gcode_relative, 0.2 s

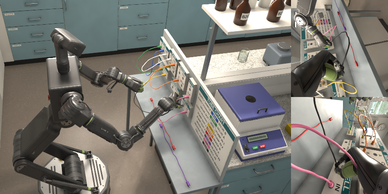R 668 -130 118, 80 2 -60, -3 100 0, 2, tips 15 34 124, 16 57 126, 6 45 63, -10 43 56, -22 42 51. L 478 59 119, 69 39 -61, -49 87 1, 2, tips 15 -34 124, 17 -57 126, 7 -45 63, -10 -43 56, -22 -42 51. Base. Camera 9 -1384 1373, 25 71 -66, 96 -27 7

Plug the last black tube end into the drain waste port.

T1 G91 G1 X2.2 Y0.4 Z-0.1 A0.0 B0.0 C0.0 S0.6
T2 G91 G1 X0.0 Y0.0 Z0.0 A0.0 B0.0 C0.0 S0.3
